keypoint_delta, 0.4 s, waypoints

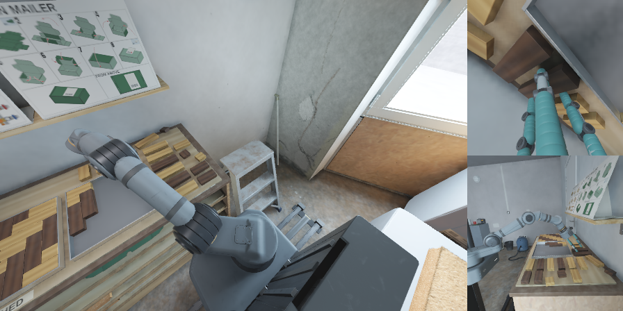R -618 617 520, -35 83 44, 50 56 -66, 53. Base. Camera 659, 0 75 66, 100 0 0

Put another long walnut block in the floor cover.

R500488500506506493495494507
